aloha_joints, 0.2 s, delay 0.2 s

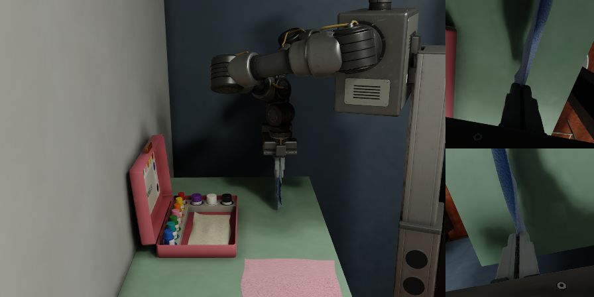R joints 84 24 -118 112 -63 -16 63, 418 -180 138, 0 1 -100, 92 38 0, 2. L joints 79 -3 -114 110 -71 -18 135, 340 17 138, 0 0 -100, -92 -39 0, 2. Torso joints 939. Camera -163 1530 723, 41 -86 -30, -91 -42 -2
[1.380, -0.044, -1.991, 1.917, -1.243, -0.320, 2.350, 0.02, 1.460, 0.419, -2.064, 1.951, -1.092, -0.282, 1.091, 0.02, 0.939]

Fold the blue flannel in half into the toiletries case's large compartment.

[1.387, -0.045, -1.984, 1.924, -1.250, -0.312, 2.359, 0.01, 1.467, 0.420, -2.060, 1.957, -1.099, -0.275, 1.098, 0.00, 0.939]
